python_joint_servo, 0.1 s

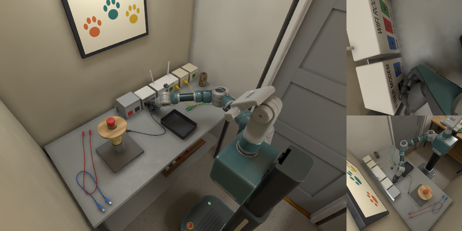R joints 79 28 -89 72 -129 55 16, 771 -79 43, 85 42 -30, -7 -49 -87, 0, tips 19 39 104, 19 53 105, 6 44 66, -10 42 59, -22 40 54. Torso joints 612. Base. Camera -38 488 961, 48 -49 -73, -70 -71 2
arm.servo_j([1.375, 0.485, -1.558, 1.262, -2.259, 0.955, 0.277])
arm.gripper.move(0.000)
arm.move_thumb(0.019, 0.039, 0.104)
arm.move_index(0.019, 0.053, 0.105)
arm.move_middle(0.006, 0.044, 0.066)
arm.move_ring(-0.010, 0.042, 0.059)
arm.move_little(-0.022, 0.040, 0.054)
torso.move(0.612)
base.move(0.000, 0.000, 0.000)

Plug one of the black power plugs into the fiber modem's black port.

arm.servo_j([1.370, 0.469, -1.560, 1.249, -2.261, 0.951, 0.279])
arm.gripper.move(0.011)
arm.move_thumb(0.017, 0.027, 0.108)
arm.move_index(0.018, 0.064, 0.108)
arm.move_middle(0.006, 0.044, 0.073)
arm.move_ring(-0.010, 0.041, 0.064)
arm.move_little(-0.022, 0.039, 0.059)
